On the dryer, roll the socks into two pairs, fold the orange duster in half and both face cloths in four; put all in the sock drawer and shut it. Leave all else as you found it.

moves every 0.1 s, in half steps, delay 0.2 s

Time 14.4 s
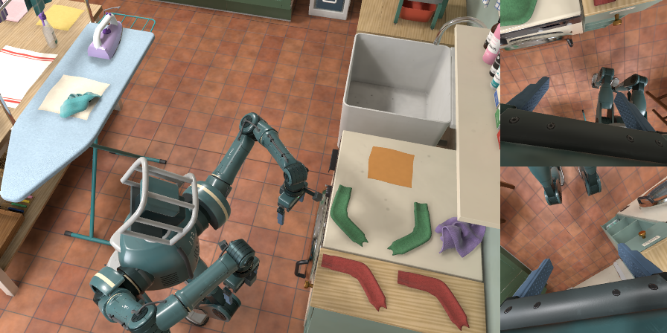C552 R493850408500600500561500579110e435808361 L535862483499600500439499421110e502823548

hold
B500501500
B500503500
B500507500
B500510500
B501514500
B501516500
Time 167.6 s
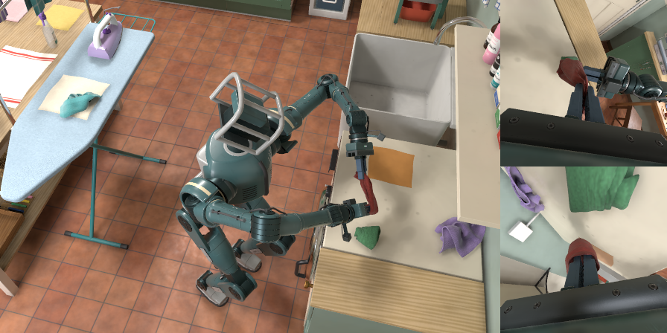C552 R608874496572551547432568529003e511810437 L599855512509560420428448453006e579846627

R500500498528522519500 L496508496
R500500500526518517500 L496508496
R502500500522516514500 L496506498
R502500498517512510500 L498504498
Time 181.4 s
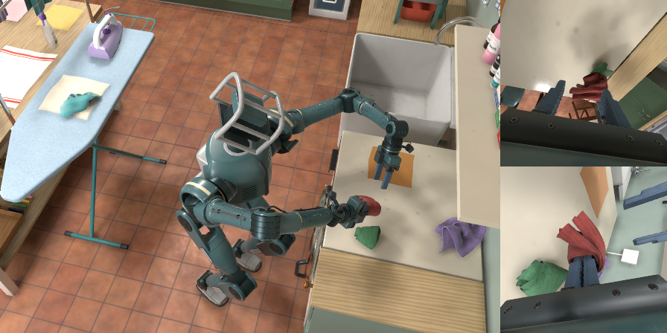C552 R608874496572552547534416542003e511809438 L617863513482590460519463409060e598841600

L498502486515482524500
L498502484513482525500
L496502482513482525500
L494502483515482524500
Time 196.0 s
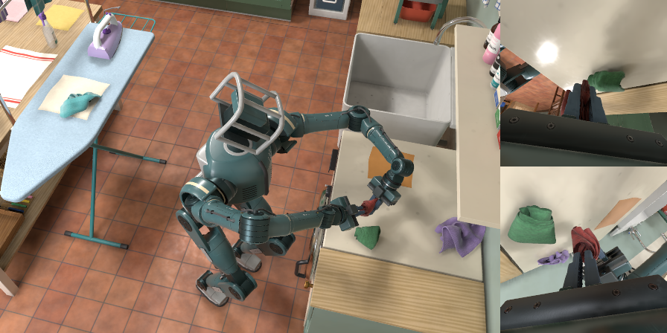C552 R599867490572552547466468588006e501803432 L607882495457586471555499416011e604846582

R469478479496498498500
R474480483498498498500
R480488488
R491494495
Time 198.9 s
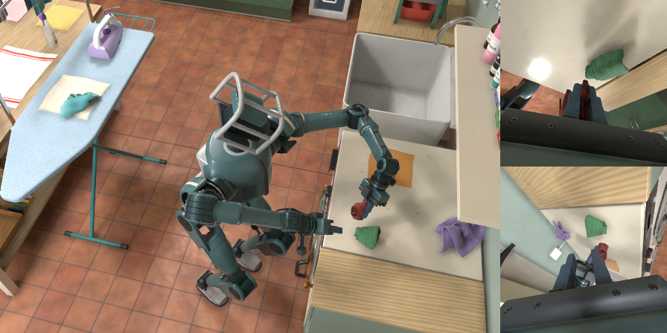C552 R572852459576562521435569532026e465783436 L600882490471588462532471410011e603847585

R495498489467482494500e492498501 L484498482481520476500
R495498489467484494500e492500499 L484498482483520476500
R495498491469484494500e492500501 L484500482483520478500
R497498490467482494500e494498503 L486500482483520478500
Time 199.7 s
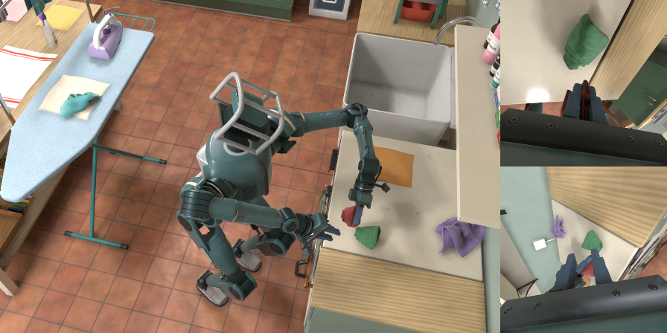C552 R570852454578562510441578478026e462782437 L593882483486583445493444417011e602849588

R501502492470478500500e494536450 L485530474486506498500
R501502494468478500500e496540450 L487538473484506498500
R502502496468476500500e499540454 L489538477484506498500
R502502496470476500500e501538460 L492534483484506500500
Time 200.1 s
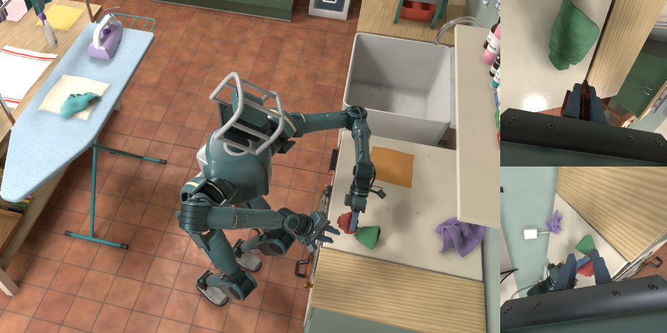C552 R570852453577564508447570452026e461789428 L590887477486576437487436425011e602853587

R501502494470478500500e504538463 L495528491488504499500
R503502494470478500500e506538467 L500520500494502499500
R504502496470478500500e508536469 L501514506
R504502496470478500500 L503512510
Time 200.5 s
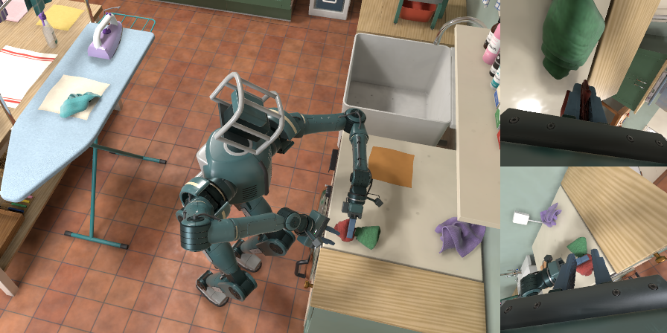C552 R570852452575565506458556429026e462797420 L588893475484571431484430431011e602857588

R504502496470478500500 L504510514
R505502495470478500500 L504508516
R505504495470478500500 L504504514
R506504497470478500500 L503502512
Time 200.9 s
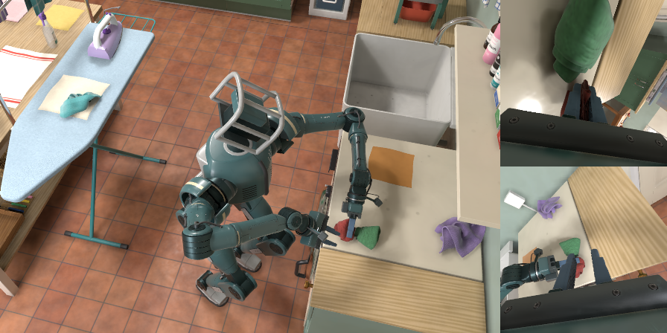C552 R571853451575566504471538412026e463799418 L589896477484571431484430431011e601858591

R508504497470478502500
R507504495470478502500
R507506495472480499500
R506506497474482499500
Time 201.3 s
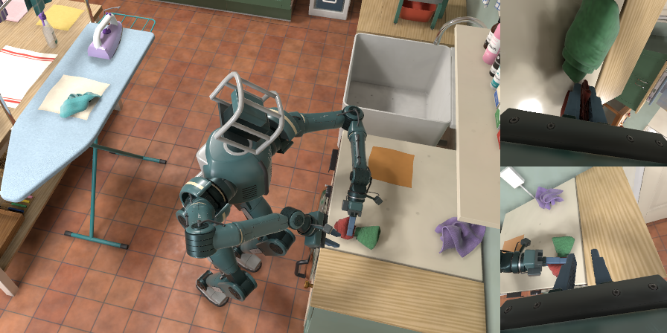C552 R573854450574567501486517402026e466799419 L589896479484571431484430431011e600858593

R506504499480484500500
R504502498486490500500
R502500498492494501500
R500500500498498500500
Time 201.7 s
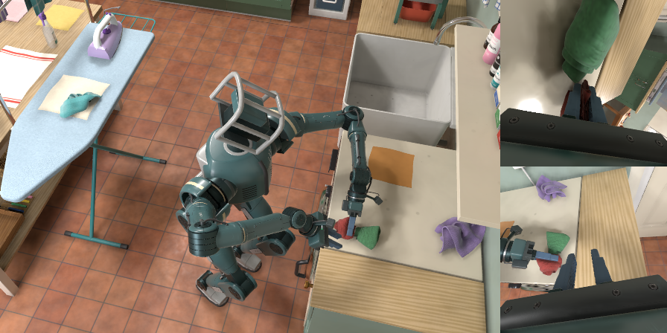C552 R574854450574567499497501400026e467798419 L589896479484571432484430431011e600858593

hold
hold
hold
hold
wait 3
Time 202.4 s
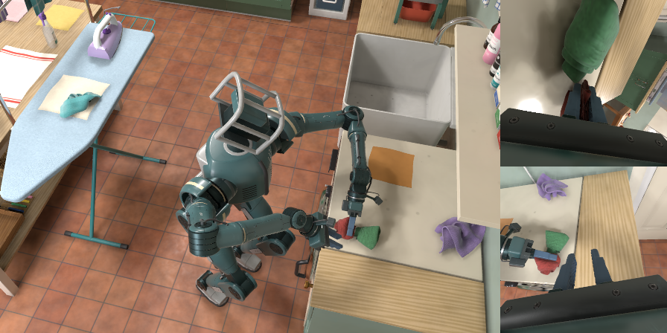C552 R574854450574567499498500400026e467798419 L589896479484571432484430431011e600858593

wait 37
L497494494500500500540
L497488488500500500540
L496486486498500500540
L499488488500500500540
L499488490500500500535
L497488488
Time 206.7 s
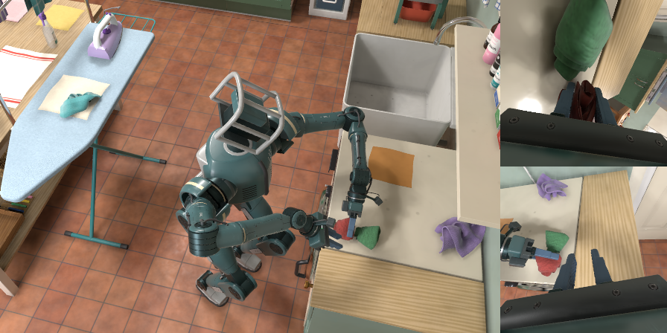C552 R574854450574567499498500400026e467798419 L589894477484571431485429431039e601857590

L497488488
L499490490
L499494494
L500498500
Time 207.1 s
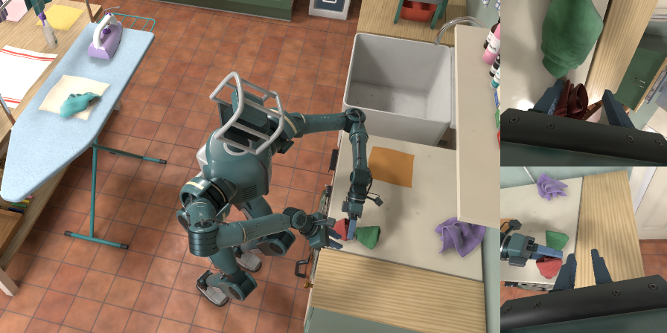C552 R574854450574567499498500400026e467798419 L588891474484571431485429431070e602856588

L501498510
L504498520
L508498531
L509496539
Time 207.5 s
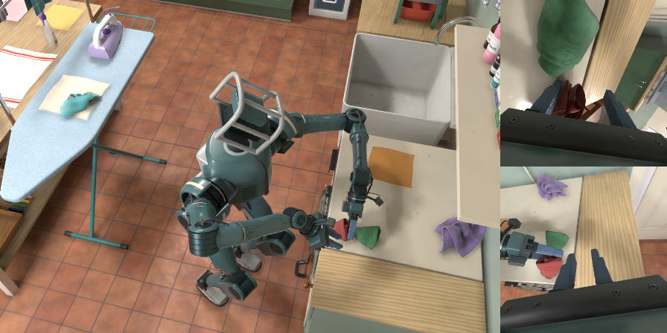C552 R574854450574567499498500400026e467798419 L588890475484571431484429431070e601856590

L509488543
L509480543
L509466539e488476536
L508456533500502498500
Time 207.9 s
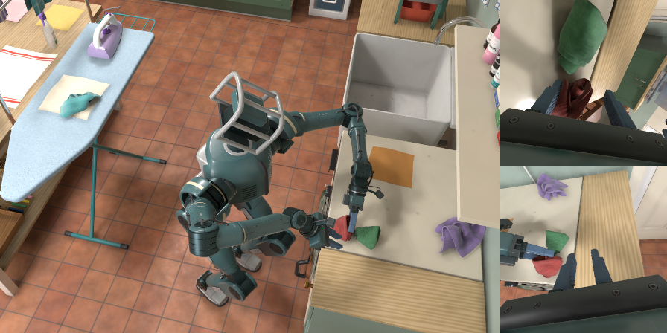C552 R574854450574567499498500400026e467798419 L590889484484571431485429431070e599855598

L504462520499504494500
L499476508501508490500
L500480502502510484500
L500476502501514478500
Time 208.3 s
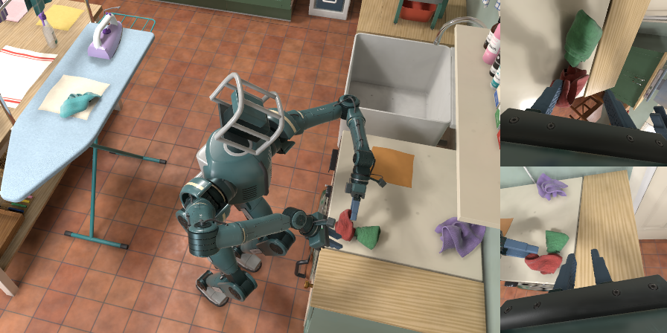C552 R574854450574567499498500400026e467799419 L592881489485571431481430431070e597851602

L500472502501516474500
L500472502500518470500
L500474502500518470500
L498478502500518470500
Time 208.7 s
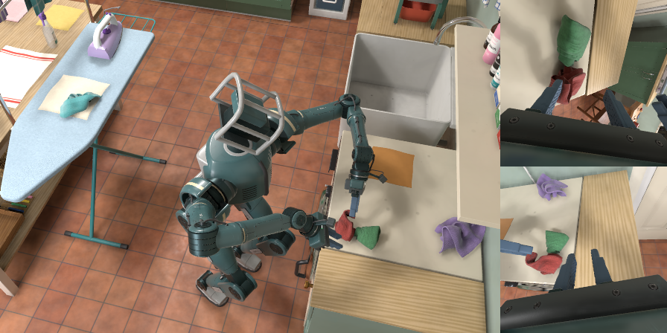C552 R574854450574567499498500400026e467799419 L592876490490574433462435434070e598849601

L500482502500518470500
L500486500502518470500
L500490500502518470500
L502492500500518470500
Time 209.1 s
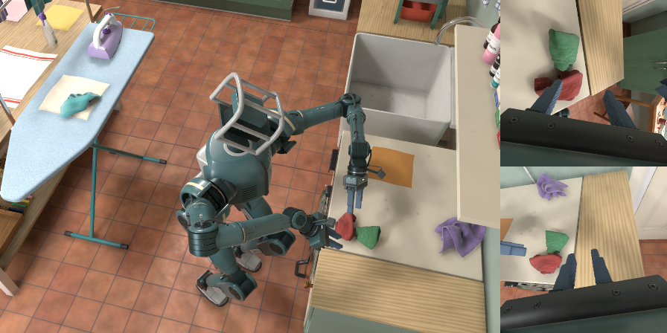C552 R574854450574567499498500400026e467799419 L592871490498575434440447440070e598847600

L502492500500518470500
L500492500501518472500
L500492500501518472500
L502492500500518470500
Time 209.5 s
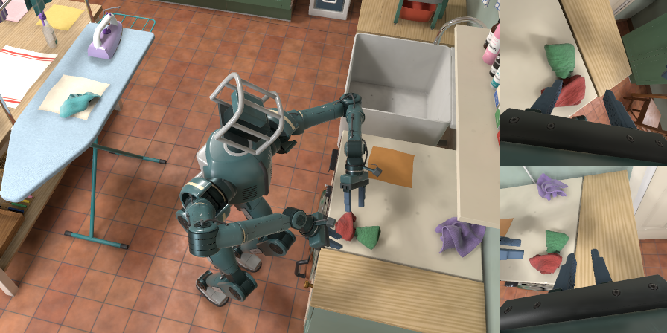C552 R574854450574567499498500400026e467799419 L592869490507575435422463449070e599846599

L502494498502518470500
L500494498502516470500
L500496498501516472500
L500498498501516474500
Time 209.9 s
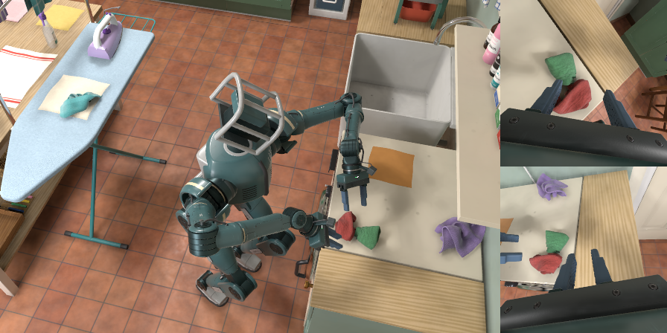C552 R574854450574567499498500400026e467799419 L592868490514574434410482460070e599845599

L502500498500512480500
L500498498500508486500
hold
hold
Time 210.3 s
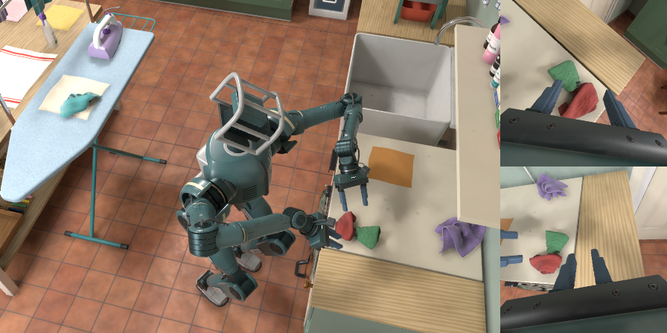C552 R574854450574567499498500400026e467799419 L592867490520571432405498470070e599845599

L500500500500500500500
hold
B500500501
B500500509
B500500523
B500500539
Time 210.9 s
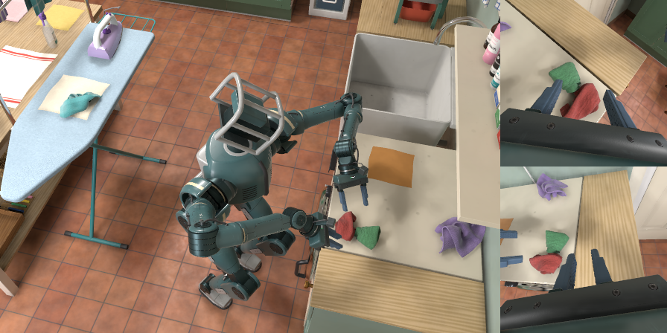C552 R574854450574567499499500400026e468799419 L592867490521571432404500471070e598845600

B500500553
B500500563
B500500569
B500500571
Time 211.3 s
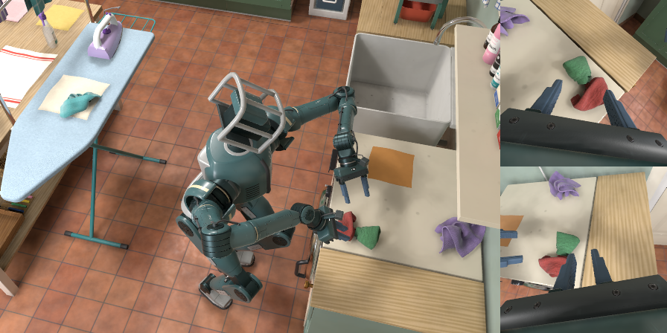C552 R584854462574567509511500401026e484799418 L597867504529571436409500459070e587845616

B500500569
B500500561
B500500550
B500500537
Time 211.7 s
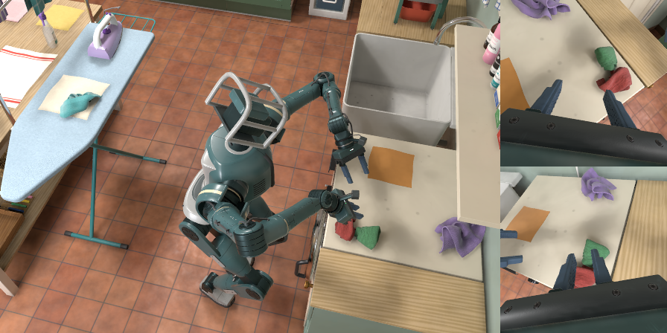C552 R596855484570567523531500405026e507799421 L600867528542570443419500441070e568845635

B500500521
B500502507
B502507500
B504515499
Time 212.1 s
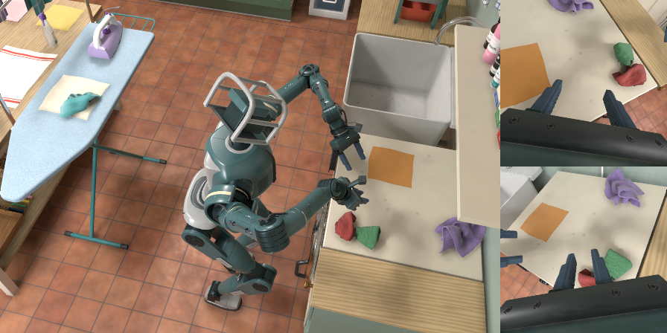C552 R600854496568567530540500408026e515799424 L600867540547570447425500434070e560845642

B506523499
B507529500
B507530500
B507528500
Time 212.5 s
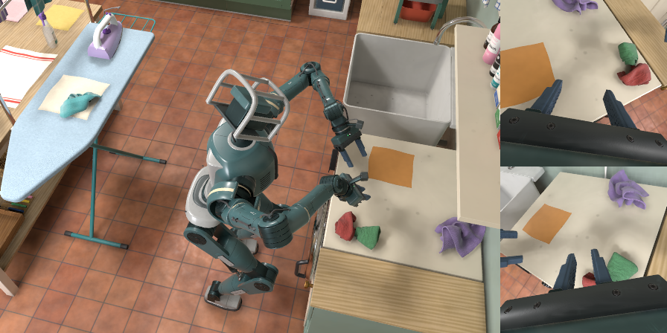C552 R603854502568567530540500408026e519799431 L603867546547571447425500434070e565845649

B506523499
B504517500
B502508500
hold
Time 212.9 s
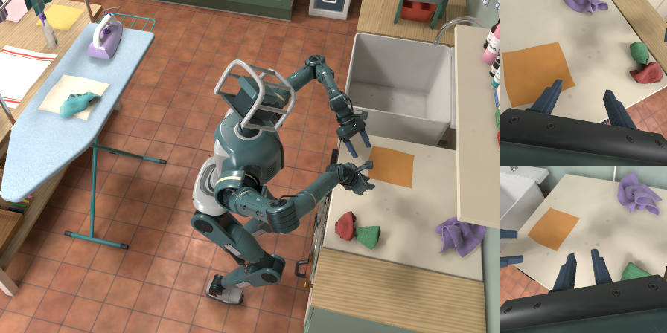C552 R609855512568567530540500408026e524799441 L609867556547571447425500434070e570845659

L500500498 B500500500
B500502500
B501503500
B501504500
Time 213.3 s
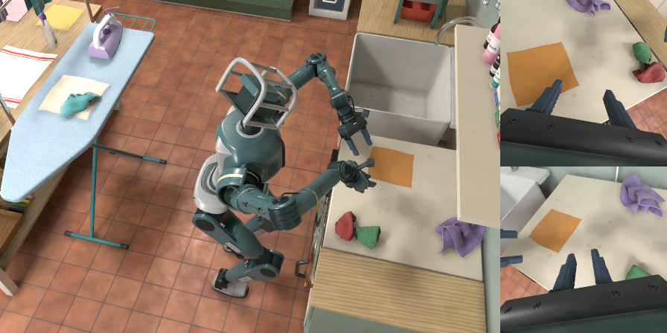C552 R609854513568567530540500408026e524799442 L609867557547571447425500434070e570845660

B501505500
B501507500
B502508500
B502508500
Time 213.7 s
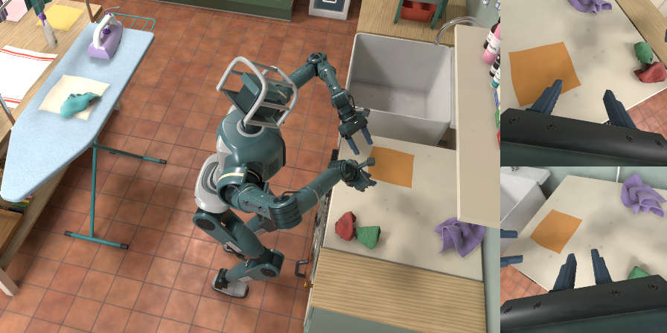C552 R610854515568567530540500408026e525799443 L610867559547571447425500434070e571845662

B502508500
B502509500
B503510500
B503510500
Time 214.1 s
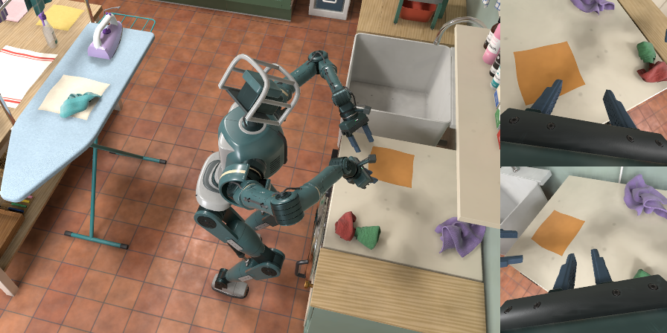C552 R611854518568567530540500408026e527799447 L612867562547571447425500434070e572845665

B502510499
B502510499
B503510500
B503511500
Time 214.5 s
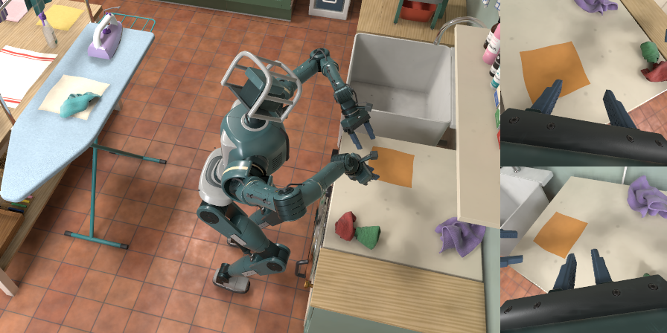C552 R613854522568567530540500408026e529799451 L614867566547571447425500434070e575845669

B502511500
B502510500
B503510500
B503510500
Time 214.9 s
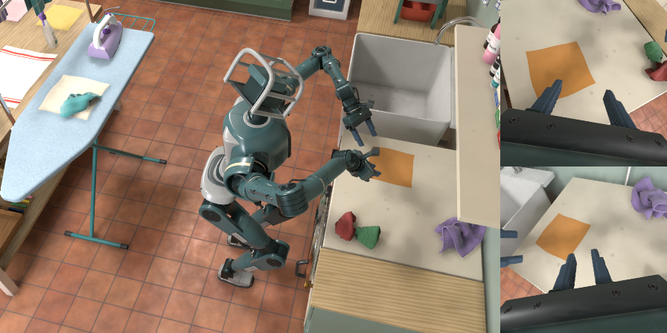C552 R615854526568567530540500408026e531799455 L616867570547571447425500434070e577845673

B502509500
B502508500
B502508500
B502507500
